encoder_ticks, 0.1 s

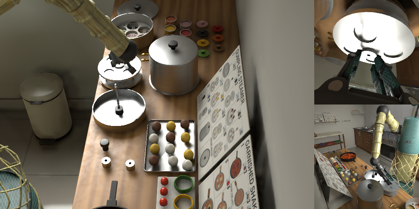R joints 121 2 11 92 53 -45 44, 781 18 105, -7 70 -71, -100 -10 0, 36. Torso joints 743. Camera 621 -1546 1348, 14 70 -70, 97 -24 -5
3420,2071,2171,3094,2656,1537,2550,36,743

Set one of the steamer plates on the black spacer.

3430,2076,2168,3102,2653,1534,2550,0,743
